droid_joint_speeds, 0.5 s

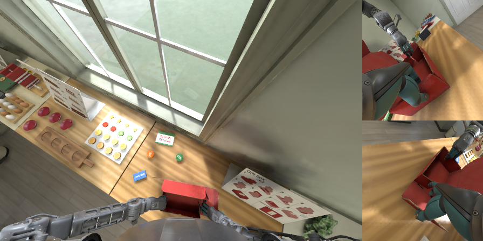R joints -25 58 -77 119 -33 -50 16, -20 -214 93, 14 -45 -88, 18 89 -42, 77, tips 23 41 123, 25 142 98, 4 124 114, -15 117 109. L joints -10 53 -80 103 -24 -3 5, 29 113 51, 19 -16 -97, 14 98 -13, 0, tips 15 -34 123, 17 -52 125, 7 -45 62, -10 -43 55. Torso joints 675. Base. Head 0 69. Camera 216 0 963, 36 0 -93, 0 -100 0

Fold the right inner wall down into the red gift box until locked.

[0.02, -0.19, -0.02, 0.13, 0.08, -0.24, -0.21, 0.26, 0.001, 0.002, -0.001, 0.003, 0.000, 0.002, 0.000, 0.002, 0.000, 0.000, 0.003, 0.000, 0.00, 0.00, 0.00, 0.00, 0.00, 0.00, 0.00, 1.00, 0.000, 0.000, 0.000, 0.000, 0.000, 0.000, 0.000, 0.000, 0.000, 0.000, 0.000, 0.000, 0.000, 0.000, 0.000, 0.000, 0.00, 0.00]
